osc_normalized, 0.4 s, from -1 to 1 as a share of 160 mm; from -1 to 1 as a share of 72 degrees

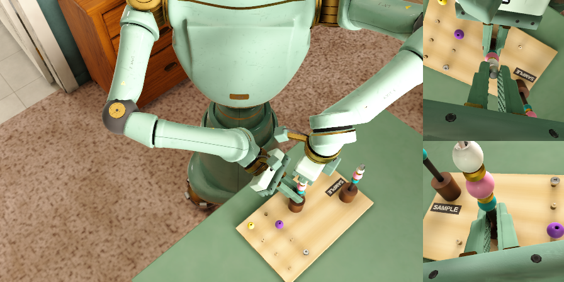R 500 156 75, 37 77 -52, 90 -44 0, 10. L 501 158 186, -6 -9 -99, -85 52 0, 12. Camera 945 10 1020, -53 -7 -84, -6 100 -5

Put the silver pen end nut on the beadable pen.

[0.000, 0.000, 0.000, 0.000, 0.000, 0.000, 1.00, 0.003, -0.004, -0.038, 0.000, 0.000, 0.000, 1.00]
